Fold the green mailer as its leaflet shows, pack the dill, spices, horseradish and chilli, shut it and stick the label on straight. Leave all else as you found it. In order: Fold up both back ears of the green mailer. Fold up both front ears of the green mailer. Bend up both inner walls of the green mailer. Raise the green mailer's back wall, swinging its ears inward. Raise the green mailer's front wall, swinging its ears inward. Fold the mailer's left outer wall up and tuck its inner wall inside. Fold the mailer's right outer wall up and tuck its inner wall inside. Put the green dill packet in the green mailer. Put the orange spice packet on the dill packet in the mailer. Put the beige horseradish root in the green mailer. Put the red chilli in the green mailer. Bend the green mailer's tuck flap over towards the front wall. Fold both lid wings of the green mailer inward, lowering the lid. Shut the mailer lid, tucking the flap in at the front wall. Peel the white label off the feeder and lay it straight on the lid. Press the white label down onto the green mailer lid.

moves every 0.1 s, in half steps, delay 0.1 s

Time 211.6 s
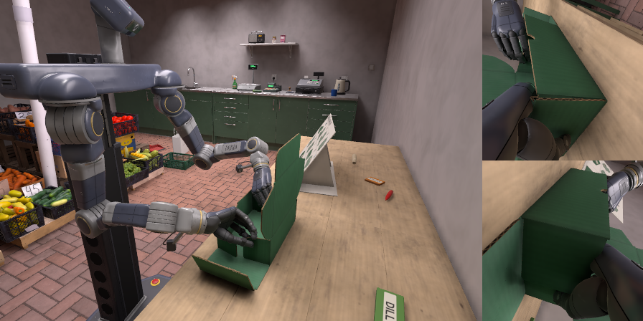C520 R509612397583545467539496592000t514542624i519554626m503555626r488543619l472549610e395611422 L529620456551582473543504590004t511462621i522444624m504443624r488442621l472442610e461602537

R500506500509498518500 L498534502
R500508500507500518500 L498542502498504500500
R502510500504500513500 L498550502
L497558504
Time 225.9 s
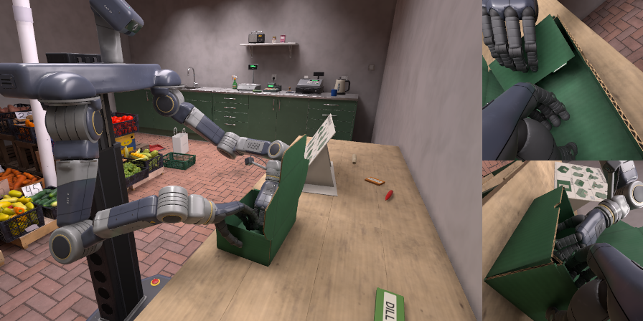C520 R505613405557582493546475585045t515520624i521579625m504579625r487576622l472578609e398609393 L520622436499600506540494592031t514475624i522429626m504430625r488430621l473428609e492582517

R498512498485500503500t501507500i500494500m500496500r500498500l500498500 Li500497501
R498512498487500504500t501509499i500494500m500496500r500497500l500497500 Lm500493503
R496514497489500504500t501509498i500494499m500495499r500496500l500496500e497498493
R496514497491498505500t502510498i500493499m500495499r500496500l500496500 Li499497500
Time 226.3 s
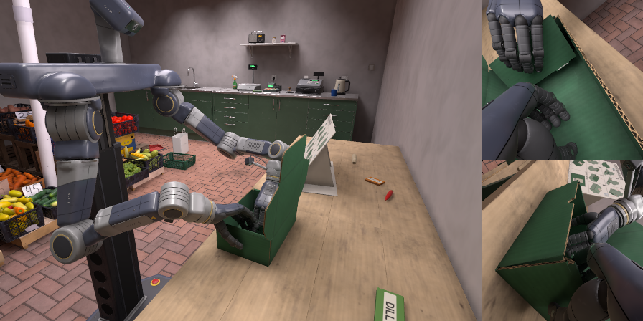C520 R504615404556581484547485587033t515526624i520573625m504574625r487573622l472575609e398609393 L520622436499600506540495592031t514475624i522430626m504430625r488430621l473428609e492582517

R497514495491498505500t502510498i500493499m500495500r500496500l500496500
R494516497493500505500t502509498i500492499m500496500 Lm501493503
R494518497493500505500t503509498i500491499m500497500r500497500l500498500
R495518495493500505500t503510498i501490498m500496499r500497500l500497500
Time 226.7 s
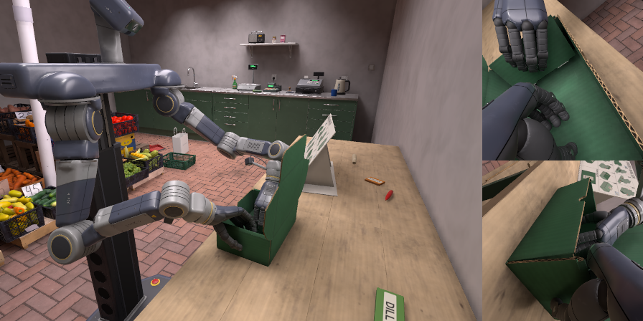C520 R503617403554581478547493588022t514532622i520569625m504569624r488568622l472570609e398608392 L520622436499600506540494592031t514475624i521429625m504430625r488430621l473428609e492582517

R497516495493500505500t503511498i501490498m500495499 Li500498500
R496512497t503510498i501489498m500495499r500498500l500497500
R498510500t503511497i500489498m500494499r500498500 Li500499501
Rt503512496i500489497m500494499r500497500l500497500
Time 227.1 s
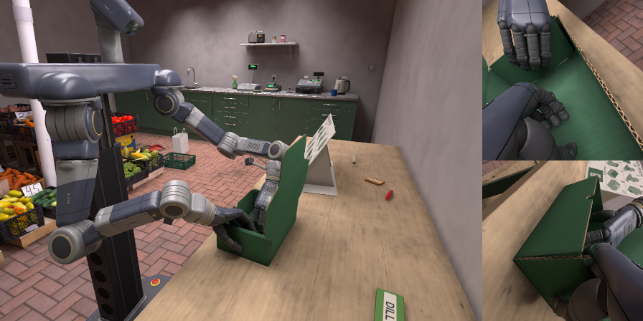C520 R503618402553581475547496588014t515537622i521565624m504565624r488565622l472567609e398608393 L520623436499600506540494592031t514475624i521429625m504431625r488430621l473428609e492582517

Rt504514496i500488497m500494499r500497500 Li500499501
Rt504515495m500494498l501498500
Rt504516494i500488496m500494498r500495498l501498500 Li499500501
Rt505518493i500487496m500493498l500498500
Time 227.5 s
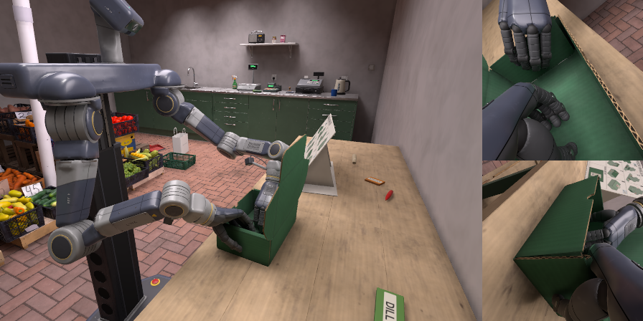C520 R503618402553581475547496588011t514537622i521563624m504563624r487562622l473564609e398608393 L520622436499600506540495592030t514475624i521430626m504431625r488430621l473428609e492582517

hold
Rt505520492i500486495m501493497l500499500
hold
Rt505522491i499485495m501492497l500499500 Li500499500
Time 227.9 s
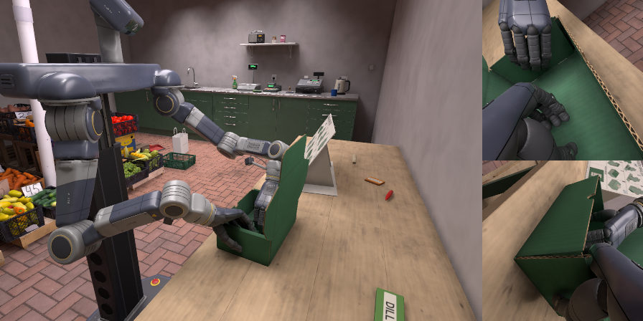C520 R503619402553581475547497588008t515538622i521562624m504562624r487562621l472562609e398608392 L520622436499600506540495592030t514475624i520431626m504430625r488430621l473428609e492582517

hold
Rt506523490m500491497r501496499 Li501499500m500493503
Rt506524489i500485494
hold
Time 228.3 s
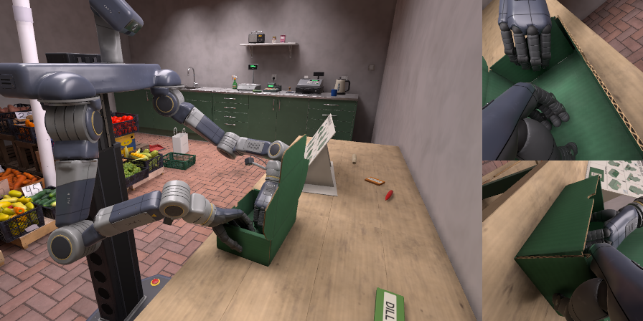C520 R503619401552581475547497588007t514539622i521561624m504561624r488561621l472562609e398608392 L520622436499600506540495592030t514475624i521431626m505430625r488430621l473428609e492582517

Lm499493503
hold
hold
R499514504
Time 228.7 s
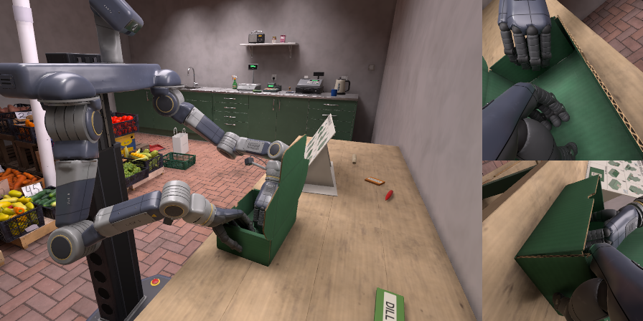C520 R503619401552581475547497588006t515539622i521560624m504561624r488561621l472562609e398608392 L520622436499600506540494591030t514475624i521431625m504431625r488430621l473428609e492582517

R499522504
R501526504t507522490m500492496r500495498
R501532506t505524489i499489496m500495498r500496499
R501538506
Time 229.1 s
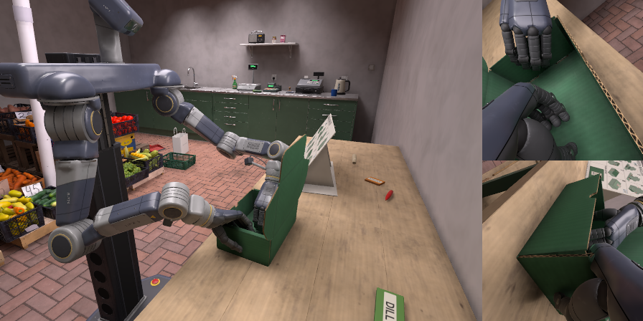C520 R502619401553581475548496588003t513540621i521558623m504559624r488560621l472562609e397609395 L520622436500600506540494592030t514475624i521431625m504430625r488430621l473428609e491582517

R501542504
R503542505
Rt508524489l501498499 Li501500500
hold
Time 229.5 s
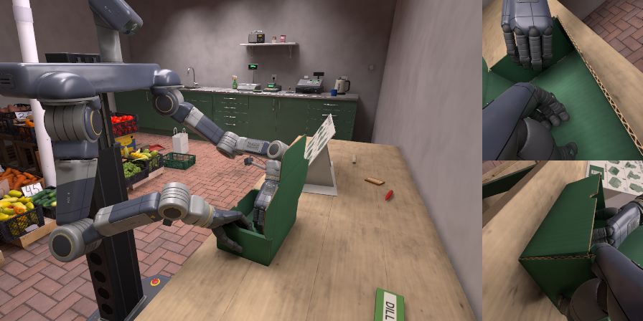C520 R502620401552582475549496587003t510541621i520558623m504560624r487561621l472562609e397609395 L520622436500600506540494592030t514475624i521431625m504430625r488430621l473428609e491582517

hold
R506540503
R504530503
R504512503 Li500499500m500494503
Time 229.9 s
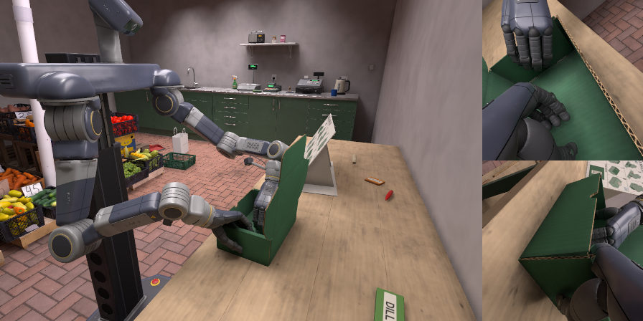C520 R502620401551582475549496587003t510541621i520559624m504560624r487561621l472561609e397609394 L520622436500600506540494592030t514475624i522431625m504430625r488430621l473428609e491582517

R504502503
Li499499500
hold
Lm500493504
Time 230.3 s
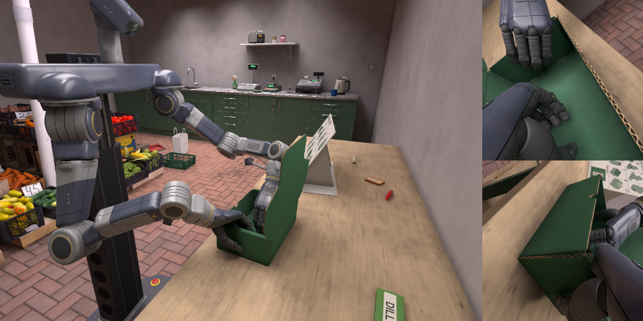C520 R502619401551582475547497588004t512541621i520559624m504560624r488560622l473561609e398609393 L520623436499600506540494591030t514475624i521431625m504431625r488430621l473428609e491582517

hold
hold
R502512502t505519492i500491497m500496498l499500500
R502518502t505516494i500493498r500497499 Li500499501
R504526503t505513495i500494498m500497499
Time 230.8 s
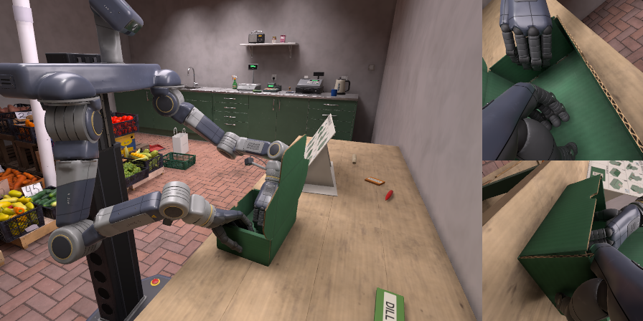C520 R502620401552582475547497588004t511541621i521559624m504560624r488560622l472561609e397609394 L520623436500600506540494591030t514475624i521431625m504431625r488430621l473428609e491582517

R504532503t506512496i500495498m500498499l500499500
R504538503t506511497i500496499r500498499
R504544501t506510497i500497499m501499500
Rt506510497i500498499
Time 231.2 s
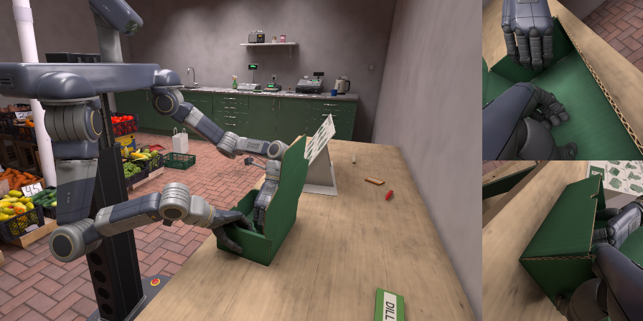C520 R502620402552582475548496588005t511539622i521558624m504560624r487560621l472561609e397609395 L520622436500600506540494592030t514475624i521431626m504430625r488430621l473428609e491582517

hold
Rt506510497
Ri500499500 Lm501495503
hold
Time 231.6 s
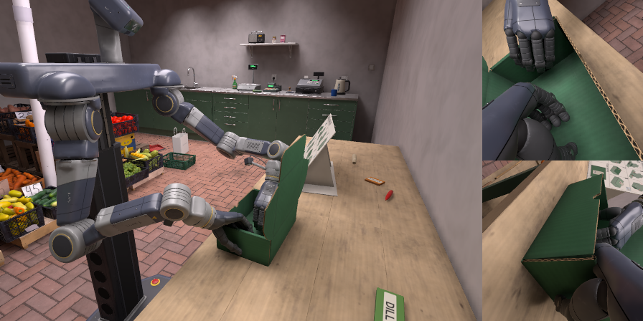C520 R502621402550583476549496587006t511538622i521558623m505559624r487560621l472561609e397609394 L520622436500600506540495592030t514475624i521431626m504430625r488430621l473428609e491582517

hold
R504516499498498498500t506510497
R502500500500500500500t504507498 Li500499500
R502498500t501502500i500499500r500499500
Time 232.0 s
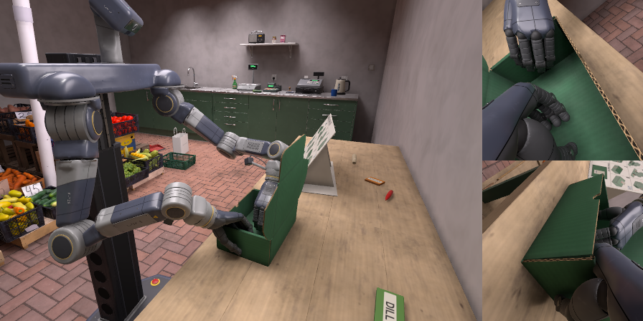C520 R502621402548584476549498587006t511538622i521559624m505560624r487560621l472561609e398609393 L520622436499600506540495592030t514475624i521431626m504430625r488430621l473428609e491582517

Rt499499500i500501500m500501500r500501500l500501500
Rt499498500i500502500m500502500r500502500l500502500 Lm500494504
Rt500497500i500503500m500504500r500504500l500504500
R502500500500500498500t500496500i500504500m500505500r500504500l500505500 Lm499494504
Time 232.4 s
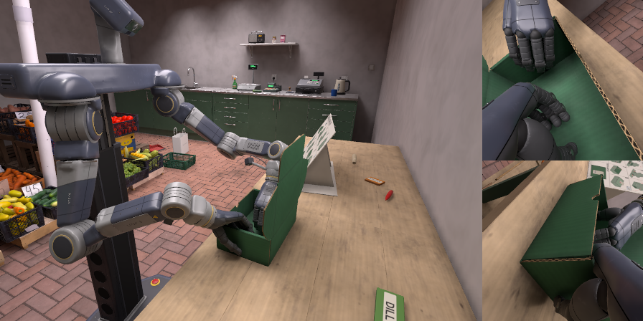C520 R502621402549584476549497587011t511535623i521561624m505562624r487562621l472563609e398609393 L520622436499600506540495591030t514475624i521431625m505431625r488430621l473428609e491582517

Rt502491501i500506501m500506501r500507500l500509500
Rt503492501i500506501m500505501
Rt503493501r500504500
Ri500503500
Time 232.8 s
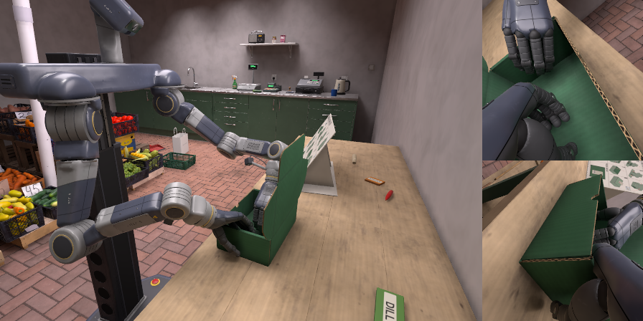C520 R502621402549584476549496587026t513527624i521567625m505568625r487569621l472571609e398609394 L520622436500600506540494591030t514475624i521431625m504431625r488430621l473428609e491582517

R500498500t501495500i500504500m499504500r500504500l500503500 L501514508
R500484498498500498500t501489500i500511500m499511500r500511500l500510500 L504478513i500498500
R503466496498498498500t501496500i500504500m500504500r500504500l500504500 L505438515
R500452498500496502500t501491500i500509500m500509500r500509500l501506500 L506406513i500501500m500501499e528458505
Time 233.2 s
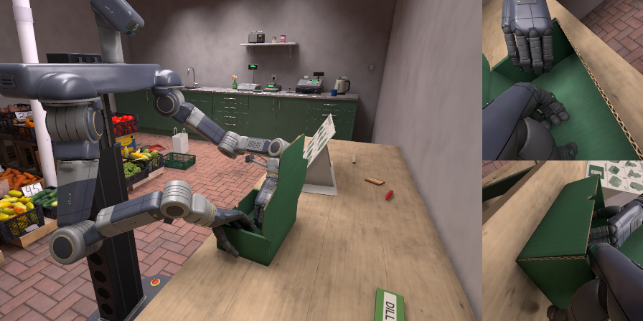C520 R503618401550583476549496587041t515519624i521575625m504575625r487576621l472578609e398609393 L521619437499600508540493591033t514475624i521430625m504426629r488430621l473428609e492581517

R498444500503496507500t500491500i500509500m500508500r500508500l501506500 L503400515t501504501i500497500m500501497r500496500l500496500e528454505
R500438498510498514500m500508500 L501406518500498500500t501513501i500489500m500492497r500487500l500488500e521462508
R502430498512500522500t500498500i500501500m500501500r500501500l499503500 L496416522498494500500t500520500i500481500m500483498r500481500l500480499e514472515
R498428500514502523500t500492500i500507500m500507500r500507500l500505500 L487434538496484499500t500518500i500483500m500484499r500483500l500483498
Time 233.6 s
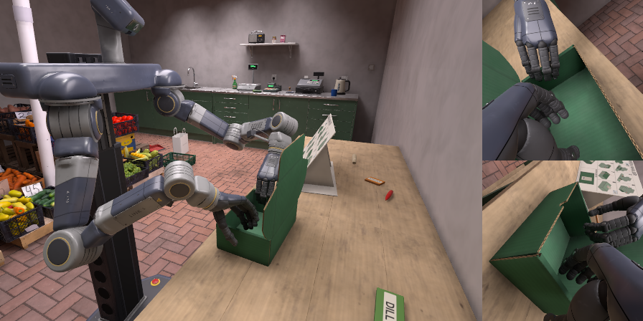C520 R503606401544588480547496588058t515510624i521584625m504584625r487584621l473584609e405603379 L522598441499600508539493592047t515483625i521422626m504422626r488422621l473420610e497573519

R490434500515506519500t500491500i500508500m500508500r500508500l500506500 L478448555494476499500r500490500
R474442497516512515500 L470460566490472498500
R460446495514516513500i500503500l500504499e504482476 L465464569490468500500
R450452493515520509500m500501500l499503499e489490484 L466468567490468500500
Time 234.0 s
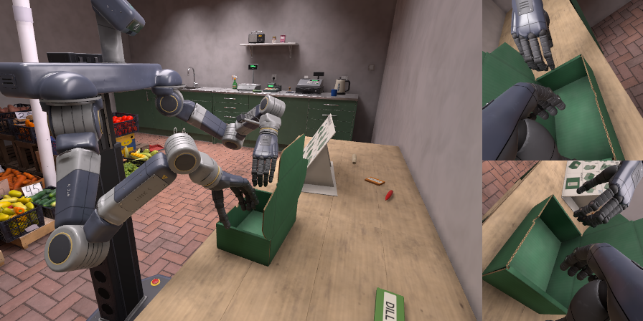C520 R497590401529595489555493583074t515502624i521591625m504591625r487592621l473591609e416592367 L516586454499600501518499598075t515498625i521409626m504409625r488408622l473407608e492577533

R447458491515524507500m500501500 L468468565490468498500
R447460491515524507500 L468468565492468499500
R447458491515524507500 L466468567492468501500
R447456491515524507500 L466468567490468500500
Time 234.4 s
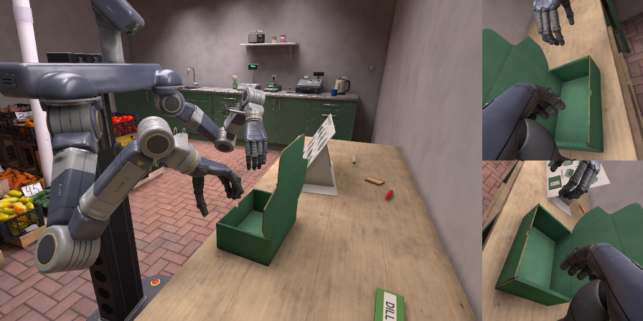C520 R486581399522597496569487571076t515501624i521592625m504592625r487592621l472593608e412592365 L509579469502600494493507600075t515498625i521409626m504409625r488408622l473407608e482584544

R447458491515524507500 L466468567490468498500e454518541
R447458491515524507500e481486480 L466468567490468498500e455508547
R447458491515524507500e468472464 L466468567492468499500e454498555
R445458490513524506500e455460455 L466468567492468499500e451494556
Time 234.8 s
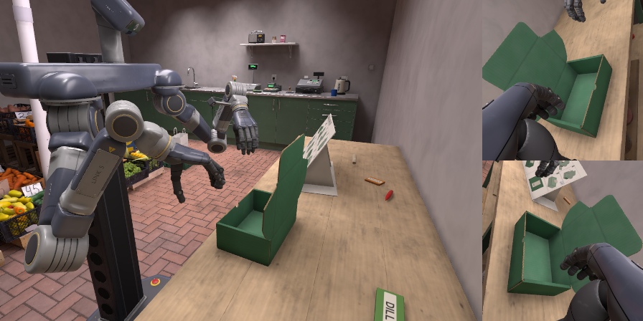C520 R475572397518598503581484557076t515501624i521592625m504592625r487592621l472593608e409591363 L502572481505599487471514595075t515498625i521409626m504409625r488408622l473407608e474587551

R449460491513522506500e448456458 L469470561492470501500e447490556
R468476494509514504500e466472476 L479482537494482501500e465490536
L492494513
hold
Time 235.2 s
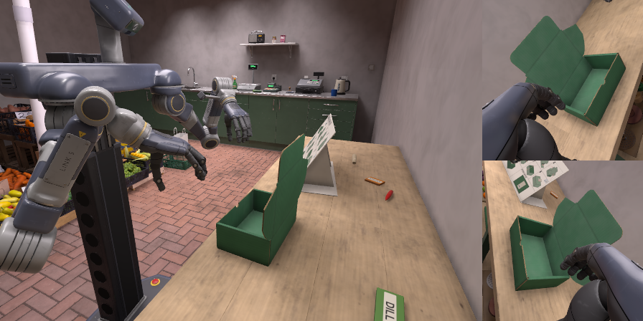C520 R467566395516598508588482544076t515501624i521592625m504592625r487592621l472593608e399583355 L497567492509598483455519587075t515498625i521409626m504409625r488408622l473407608e463585562

R502500500
hold
hold
R494500501 L495498503
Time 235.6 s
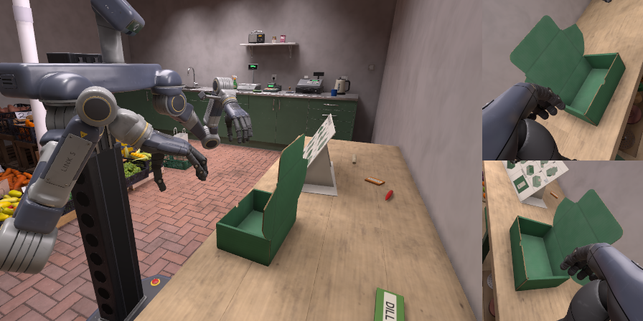C520 R467566395516598508588482545076t515501624i521592625m504592625r487592621l472593608e400583355 L497567491508598483455519587075t515498625i521409626m504409625r488408622l473407608e463585562

R494500501 L495496503
L497498504
hold
hold
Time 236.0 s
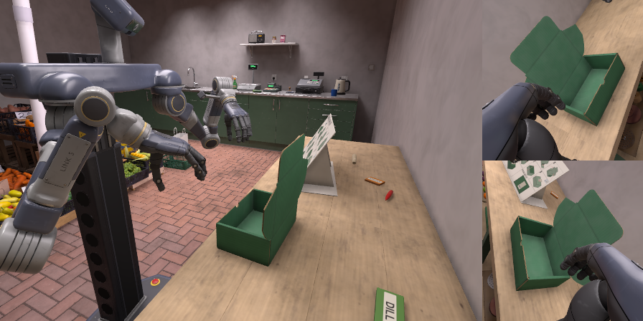C520 R467566395516598508588482545076t515501624i521592625m504592625r487592621l472593608e399583355 L497567492508598483455519587075t515498625i521409626m504409625r488408622l473407608e463585562

hold
B500498504
B501493514
B503486529
B505478544
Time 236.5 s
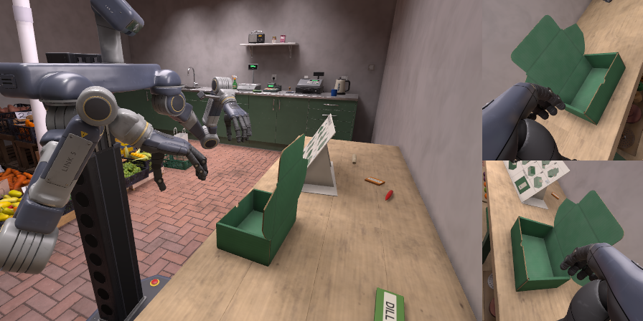C520 R468566396515598508586483547076t515501624i521592625m504592625r487592621l472593608e404583352 L496567494509598483453519586075t515498625i521409626m504409625r488408622l473407608e458585562

B506472556
B507468564
R496500497 B507467569
B508467570
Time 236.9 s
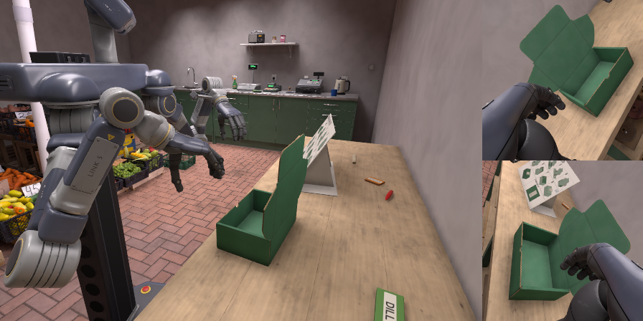C520 R480566396514598511577482562076t515501624i521592625m504592625r487592621l472593608e425583342 L489567497511598485438519576075t515498625i521409626m504409625r488408622l473407608e439585559

B507468567
B506471560
B505476549
L496498501 B504482536
